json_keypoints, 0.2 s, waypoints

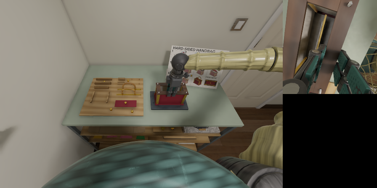R 569 -287 149, 0 0 -100, -99 17 0, 27. Base. Head -10 51. Camera 125 -14 726, 62 -11 -78, -17 -99 0
{"arm": {"points": [569.0, -287.3, 268.7, 592.1, -291.2, 148.6, 545.6, -283.2, 148.7]}, "base": [0.0, 0.0, 0.000], "head": [-0.173, 0.889]}

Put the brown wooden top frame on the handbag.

{"arm": {"points": [569.3, -286.9, 268.3, 599.9, -292.1, 148.3, 538.5, -281.5, 148.3]}, "base": [0.1, 0.0, 0.000]}
